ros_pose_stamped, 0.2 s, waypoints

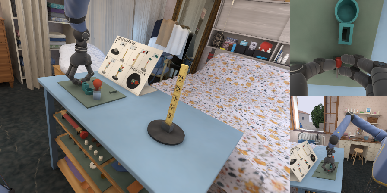R 595 269 25, -1 3 -100, -93 -37 0, 7, tips 0 -17 158, 15 15 159, -15 11 159. Base. Camera 487 -648 422, 46 78 -43, 89 -43 18
pose: {position: {x: 0.5952, y: 0.2686, z: 0.0253}, orientation: {x: -0.828, y: 0.560, z: 0.013, w: 0.008}}
gripper: {position: 0.0073}
thumb: {thumb_x: 0.0000, thumb_y: -0.0169, thumb_z: 0.1578}
index: {index_x: 0.0152, index_y: 0.0146, index_z: 0.1593}
middle: {middle_x: -0.0152, middle_y: 0.0111, middle_z: 0.1594}
base: {forward: 0.0000, left: 0.0000, turn_left: 0.000}

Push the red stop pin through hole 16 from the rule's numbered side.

pose: {position: {x: 0.5947, y: 0.2679, z: 0.0532}, orientation: {x: -0.828, y: 0.560, z: 0.013, w: 0.008}}
gripper: {position: 0.0000}
thumb: {thumb_x: 0.0000, thumb_y: -0.0134, thumb_z: 0.1569}
index: {index_x: 0.0152, index_y: 0.0121, index_z: 0.1585}
middle: {middle_x: -0.0152, middle_y: 0.0076, middle_z: 0.1587}
base: {forward: 0.0000, left: 0.0000, turn_left: 0.001}
